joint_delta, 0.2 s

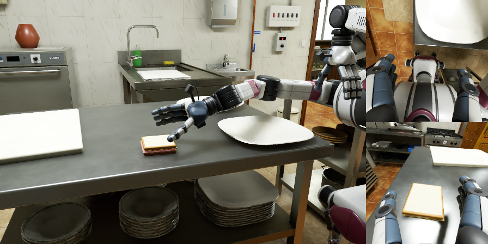R joints 135 9 86 48 39 44 -34, 1032 -81 423, 94 1 -34, 6 -99 14, 126, tips 0 -76 145, 23 74 146, 0 74 146, -23 74 146. L joints 170 16 101 102 134 100 4, 460 -3 519, 0 0 -100, 0 -100 0, 126, tips 0 76 145, 23 -74 147, 0 -74 147, -23 -74 147. Torso joints 7. Camera 1223 731 701, -28 -91 -30, -95 30 0

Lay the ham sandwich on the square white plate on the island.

R477448488419485501524494t500508500i500491500m500492500r500491500 L501499500499500500500500
